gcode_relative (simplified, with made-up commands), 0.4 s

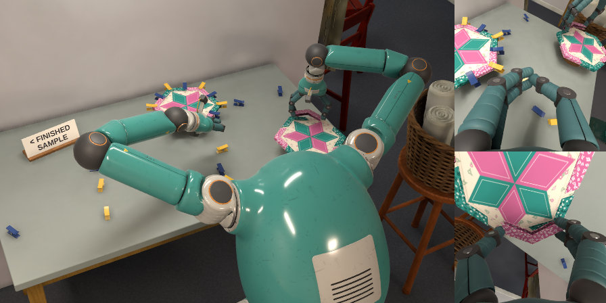R 432 -283 907, 2 -4 -100, 65 76 -2, 82, tips 0 -50 145, 12 47 146, -12 49 146. L 458 43 943, 33 -74 -58, -86 -49 12, 0, tips 0 6 145, 12 -3 146, -12 -3 146. Base. Camera -871 737 2182, 65 -36 -67, -45 -89 5

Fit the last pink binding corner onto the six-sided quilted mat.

T1 G91 G1 X7.0 Y-65.2 Z-26.4 A-0.2 B-1.6 C-12.6 S66.7
T2 G91 G1 X-29.1 Y-108.3 Z-1.8 A-0.1 B-0.4 C-1.2 S0.0
